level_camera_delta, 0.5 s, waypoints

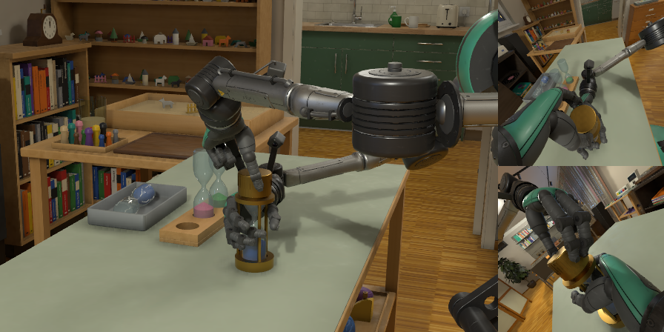R 28 393 1153, 37 19 -91, -92 -7 -39, 22, tips 17 28 123, 21 81 126, 3 47 125, -13 63 121, -27 74 109. L 12 318 1185, 38 92 7, 21 -1 -98, 50, tips 15 -14 124, 24 -78 125, 7 -79 125, -10 -42 56, -22 -42 51. Base. Camera 477, 0 24 97, 100 -1 0

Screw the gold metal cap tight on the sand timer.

R500502500500497499485t500507498i500499500m502488493r500501500l500499500 L499499500500527500486t502481497i499510499m500510498r500500500l501500501 B500500500
